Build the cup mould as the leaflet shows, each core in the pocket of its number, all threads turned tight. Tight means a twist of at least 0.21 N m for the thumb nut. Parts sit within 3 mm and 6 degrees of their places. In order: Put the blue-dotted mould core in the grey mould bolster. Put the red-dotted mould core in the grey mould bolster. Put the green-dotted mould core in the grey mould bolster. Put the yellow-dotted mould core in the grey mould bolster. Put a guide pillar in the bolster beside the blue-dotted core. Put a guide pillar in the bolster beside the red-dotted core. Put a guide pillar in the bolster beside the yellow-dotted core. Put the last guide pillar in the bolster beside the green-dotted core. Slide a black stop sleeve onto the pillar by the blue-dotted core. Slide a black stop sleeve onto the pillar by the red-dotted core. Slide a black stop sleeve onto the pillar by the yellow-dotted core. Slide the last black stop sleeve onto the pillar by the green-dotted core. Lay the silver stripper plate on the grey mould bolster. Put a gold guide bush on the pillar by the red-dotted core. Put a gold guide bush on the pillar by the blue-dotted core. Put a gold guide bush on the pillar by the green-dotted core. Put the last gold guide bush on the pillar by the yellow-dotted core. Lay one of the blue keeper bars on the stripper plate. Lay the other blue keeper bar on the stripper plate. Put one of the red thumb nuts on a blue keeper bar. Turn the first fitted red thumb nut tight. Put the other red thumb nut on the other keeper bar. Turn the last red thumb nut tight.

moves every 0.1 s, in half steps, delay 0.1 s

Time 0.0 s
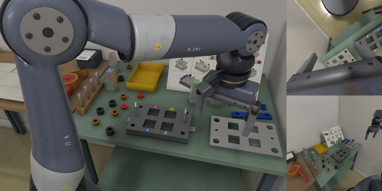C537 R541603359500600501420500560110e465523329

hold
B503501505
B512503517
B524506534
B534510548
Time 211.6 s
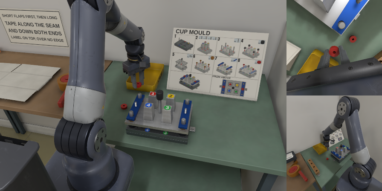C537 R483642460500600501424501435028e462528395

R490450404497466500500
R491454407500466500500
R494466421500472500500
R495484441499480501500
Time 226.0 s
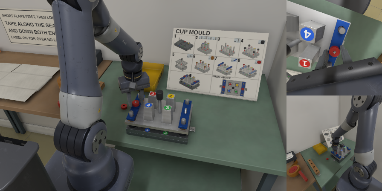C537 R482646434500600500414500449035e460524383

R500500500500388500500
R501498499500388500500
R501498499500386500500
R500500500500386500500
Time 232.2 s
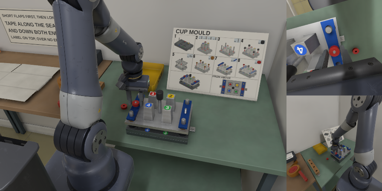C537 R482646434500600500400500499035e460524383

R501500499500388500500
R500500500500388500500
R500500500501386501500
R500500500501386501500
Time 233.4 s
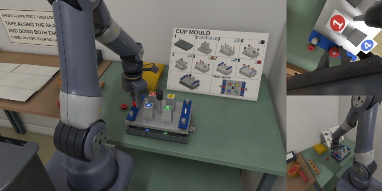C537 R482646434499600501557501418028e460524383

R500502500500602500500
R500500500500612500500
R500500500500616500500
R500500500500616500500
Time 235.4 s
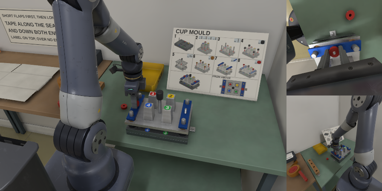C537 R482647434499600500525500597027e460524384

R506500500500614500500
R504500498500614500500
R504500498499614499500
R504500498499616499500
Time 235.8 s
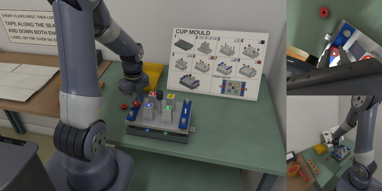C537 R482647434499600501594501535027e460524383

R504500498500590500500
R503498497500544500500
hold
hold
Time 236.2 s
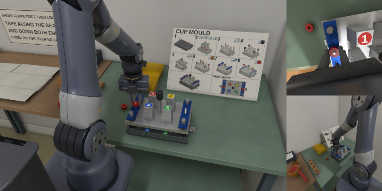C537 R482647434499600501599501485027e460524383

R501498499500500500510
R501500499500500500509
hold
hold
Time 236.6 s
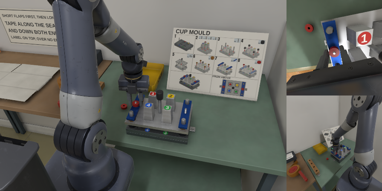C537 R482647434499600501599501485036e460524383

R501498499500492500500
R501498499500454500500
R501500499500412500500
R500500500500390500500
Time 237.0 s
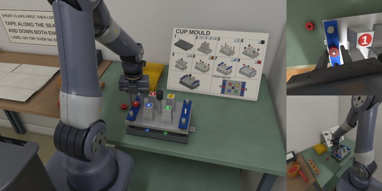C537 R482647434499600501600501509036e460524383

R500500500500388500500
R500500500500388500500
R501500499501388499500
R500498497501386499500
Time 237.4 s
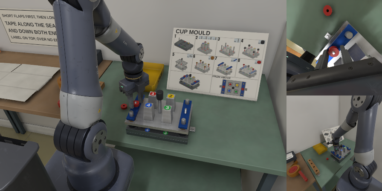C537 R482647434499600501561500579036e460524384

R500498497500386500500
R500500500500386500500
R500500500500388500500
R500500500500386500500
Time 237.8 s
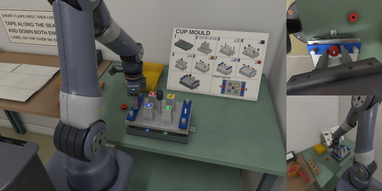C537 R482647434499600501480499598036e460524383

R500500500500386500500
R501500499500388500500
R501500499500388500500
R501498499500386500500
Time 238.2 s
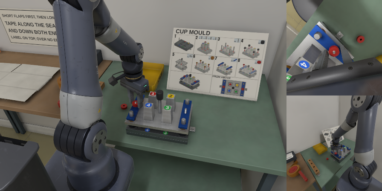C537 R482647434499600500413499550036e460524384

R500498500500388500500
R500500500501388499500
R500500497501388499500
R500500497500388500500
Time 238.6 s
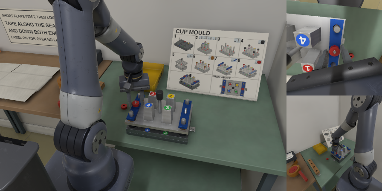C537 R482647434500600501402500478036e460524384

R500500500500386500500
R501500501500386500500
R500498500500388500500
R501498499500388500500
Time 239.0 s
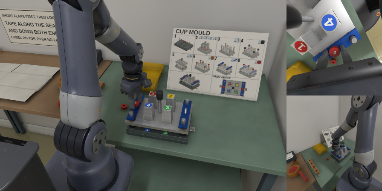C537 R482647434500600501461500408036e460524384

R501500499501386499500
R501500499501386499500
R499500499500396500482
R500500500500436500500
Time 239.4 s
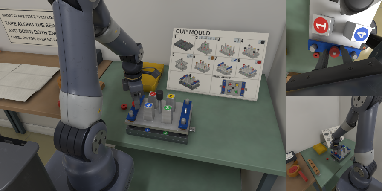C537 R482647434500600501543501410036e460524383

R500500500500484500500
R500500500500540500500
R501500499500584500500
R500500500500604500500
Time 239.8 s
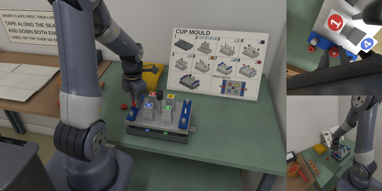C537 R482647434500600501540501408027e460524383

R500500500500608500500
R500500500500608500500
R500500500500608500500
R501500501500608500500
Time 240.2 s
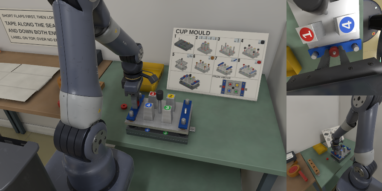C537 R482647434500600501461500408027e460524383

R501500501500606500500
R501500501500608500500
R501500501500608500500
R501500501500608500500
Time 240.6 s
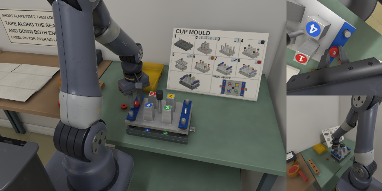C537 R482647434500600500407500464027e460524383

R501500501500608500500
R501500501501606501500
R503500503501608501500
R503500503501608501500
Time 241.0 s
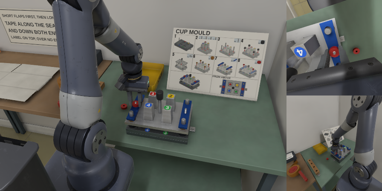C537 R482647434500600500410500543027e460524384

R503500503501606501500
R503500503501608501500
R504500501501608501500
R504500501501608501500
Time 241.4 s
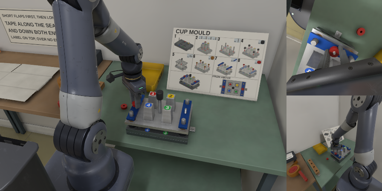C537 R482647434500600500458500591027e460524384

R504500501501608501500
R504500501501608501500
R503500500500608500500
R503500500500610500500
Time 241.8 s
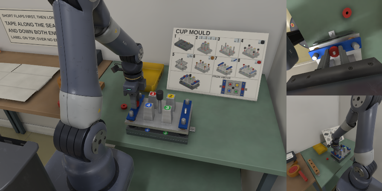C537 R482647434499600500546500589027e460524384

R503500500500608500500
R503498500500608500500
R503498500500602500500
R503498500500564500500
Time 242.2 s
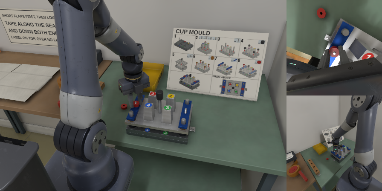C537 R482647434499600501596501529027e460524384

R503498500500526500500
hold
hold
R503498500500504500512
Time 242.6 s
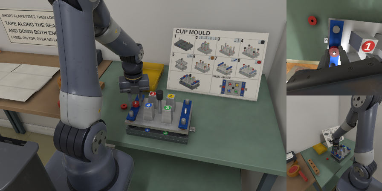C537 R482647434499600501599501512026e460524384

hold
hold
hold
R499498499
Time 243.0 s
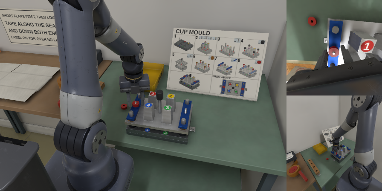C537 R482647434499600501599501510038e460524384

R499482499
R499464501500498500506
R491458513500486500500
R480464528499474499500
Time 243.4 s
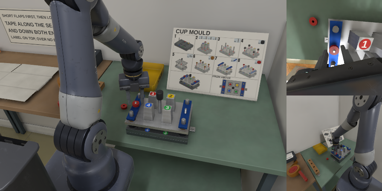C537 R482643434499600501599501510042e459523381

R475480536499468499500
R473496541500466500500
R472508542500466500500
R471512541500466500500
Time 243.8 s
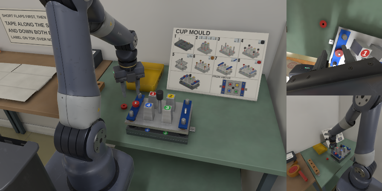C537 R476639443500600500594500535044e457524384

R472522539500466500500
R473536538501466501500
R473558538501468501500
R475574536500470500500
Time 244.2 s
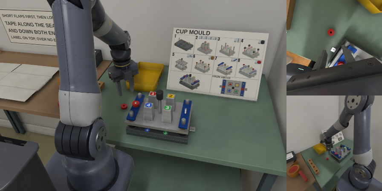C537 R470645452500600500582500558044e457528395

R481570526500478500500
R489556515501486501500
R496538504501492501500
R499522501
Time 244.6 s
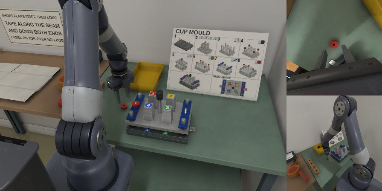C537 R466658457500600500573500569044e458533406

hold
R500500497
hold
hold
